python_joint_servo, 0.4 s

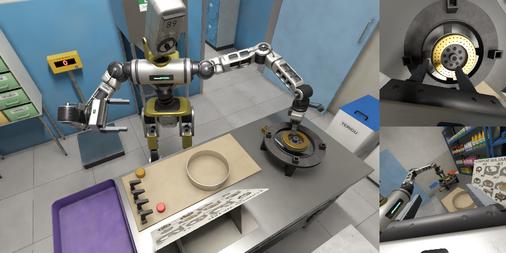R joints 45 36 -10 105 -57 80 -22, 410 -118 402, -6 99 -10, 96 3 -28, 110. L joints 37 108 -55 81 -79 67 32, 287 671 172, 11 15 -98, 81 -59 0, 64. Torso joints 470. Base. Camera 1018 111 946, -70 2 -71, 4 100 -1
right.servo_j([0.778, 0.633, -0.171, 1.831, -0.994, 1.393, -0.391])
right.gripper.move(0.110)
left.servo_j([0.640, 1.879, -0.957, 1.422, -1.374, 1.171, 0.559])
left.gripper.move(0.064)
torso.move(0.470)
base.move(0.000, 0.000, 0.000)

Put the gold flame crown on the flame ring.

left.servo_j([0.631, 1.951, -0.914, 1.781, -1.423, 1.137, 0.667])
